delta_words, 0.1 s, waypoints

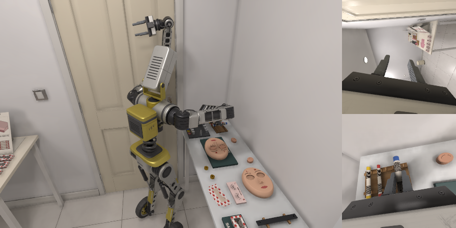R 365 894 1350, 66 73 15, 23 0 -97, 16. L -225 174 1345, -98 15 -16, 19 94 -28, 50. Base. Camera 960, -2 51 86, 100 3 0

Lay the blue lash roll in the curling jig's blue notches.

R left 82 up 31 away 15 tipaway 0 close 3 L left 1 tipnear 1 B500500500
